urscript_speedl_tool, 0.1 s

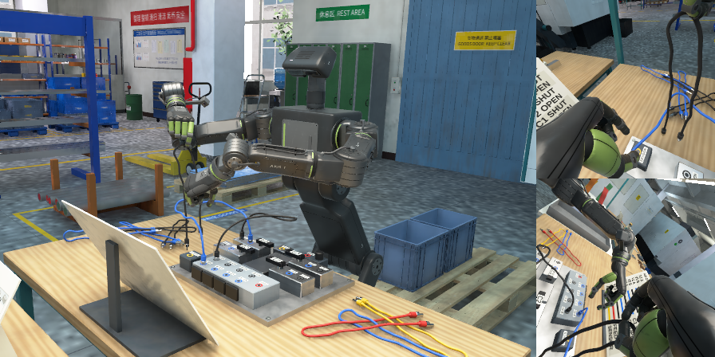R -240 251 1458, 5 95 -31, 39 -31 -87, 0, tips 17 34 107, 19 50 108, 7 45 63, -10 43 56, -22 42 51. L -178 386 1336, 1 87 49, 100 0 -2, 15, tips 15 -26 124, 15 -68 126, 6 -43 74, -10 -40 66, -21 -39 60. Base. Camera 612, 1 23 97, 100 -3 0

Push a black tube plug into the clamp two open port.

speedl(in_tool([0.000, 0.000, 0.000, 0.00, 0.00, 0.00]), a=5) # right
rq_move(255) # right
set_thumb([0.000, 0.000, 0.000]) # right
set_index([0.000, 0.000, 0.000]) # right
set_middle([0.000, 0.000, 0.000]) # right
set_ring([0.000, 0.000, 0.000]) # right
set_little([0.000, 0.000, 0.000]) # right
speedl(in_tool([0.000, 0.000, 0.000, 0.00, 0.00, 0.00]), a=5) # left
rq_move(216) # left
set_thumb([0.000, 0.000, 0.000]) # left
set_index([0.000, 0.000, 0.000]) # left
set_middle([0.000, 0.000, 0.000]) # left
set_ring([0.000, 0.000, 0.000]) # left
set_little([0.000, 0.000, 0.000]) # left
set_base([0.000, 0.000, 0.00])
